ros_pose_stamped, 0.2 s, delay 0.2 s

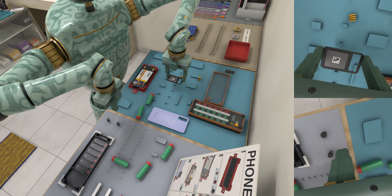R 416 -190 73, -1 2 -100, -28 96 2, 0. L 502 106 62, 2 1 -100, 97 23 2, 69. Base. Camera 814 -370 610, -47 43 -77, 74 66 -9
right_pose: {position: {x: 0.4160, y: -0.1904, z: 0.0726}, orientation: {x: 0.141, y: -0.990, z: -0.009, w: 0.005}}
right_gripper: {position: 0.0000}
left_pose: {position: {x: 0.5018, y: 0.1063, z: 0.0616}, orientation: {x: 0.620, y: 0.785, z: 0.010, w: 0.004}}
left_gripper: {position: 0.0689}
base: {forward: 0.0000, left: 0.0000, turn_left: 0.000}

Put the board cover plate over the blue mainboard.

right_pose: {position: {x: 0.4208, y: -0.1985, z: 0.0731}, orientation: {x: 0.141, y: -0.990, z: -0.005, w: 0.003}}
left_pose: {position: {x: 0.4193, y: 0.0504, z: 0.0617}, orientation: {x: 0.613, y: 0.790, z: 0.003, w: 0.004}}
left_gripper: {position: 0.0652}
base: {forward: 0.0000, left: -0.0001, turn_left: 0.000}
